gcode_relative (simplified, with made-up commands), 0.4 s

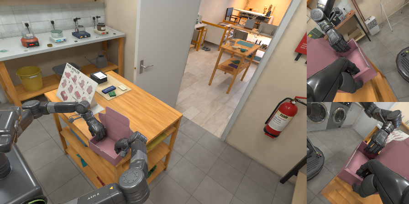R 510 -62 902, 0 0 -100, -17 99 0, 16, tips 15 30 124, 21 62 125, 4 59 125, -13 60 122, -27 63 109. L 471 142 901, 0 0 -100, -17 99 0, 11, tips 15 -34 125, 21 -60 125, 4 -60 125, -13 -62 121, -27 -62 109. Base. Camera 98 -566 1807, 63 49 -60, 67 -73 11

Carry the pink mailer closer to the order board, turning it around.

T1 G91 G1 X0.0 Y0.0 Z0.0 A0.0 B0.0 C0.0 S3.2
T1 M100 (thumb) 0.1 4.3 0.1
T1 M100 (index) 0.0 -6.1 0.1
T1 M100 (middle) 0.0 -4.7 0.1
T1 M100 (ring) 0.0 -5.4 0.1
T1 M100 (little) 0.0 -7.4 0.1
T2 G91 G1 X0.0 Y0.0 Z0.0 A0.0 B0.0 C0.0 S0.0
T2 M100 (thumb) 0.0 -7.1 -2.5
T2 M100 (index) 0.1 4.1 -1.5
T2 M100 (middle) -0.1 1.4 -0.5
T2 M100 (ring) 0.0 8.0 0.1
T2 M100 (little) 0.0 4.8 0.0
